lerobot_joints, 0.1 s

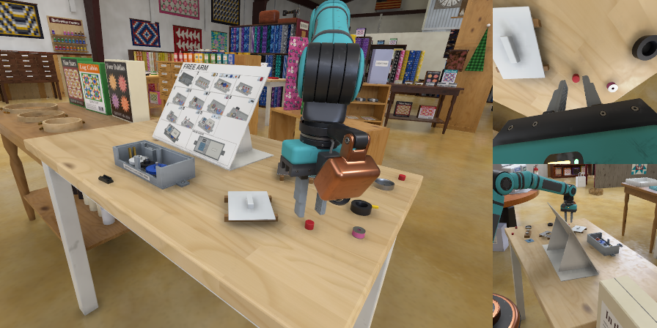R joints -20 19 88 0 73 -30, 794 268 40, 0 0 -100, -77 64 0, 30. Base. Camera 1200 398 277, -78 -52 -36, -56 82 4
{"j1.pos": -20.1, "j2.pos": 19.4, "j3.pos": 87.7, "j4.pos": 0.0, "j5.pos": 72.6, "j6.pos": -29.8, "grip.pos": 27, "forward.pos": 0.0, "left.pos": 0.0, "turn_left.pos": 0.0}

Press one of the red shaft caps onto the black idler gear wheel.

{"j1.pos": -20.3, "j2.pos": 19.8, "j3.pos": 88.8, "j4.pos": 0.1, "j5.pos": 71.1, "j6.pos": -29.6, "grip.pos": 27, "forward.pos": -0.1, "left.pos": 0.0, "turn_left.pos": 0.0}
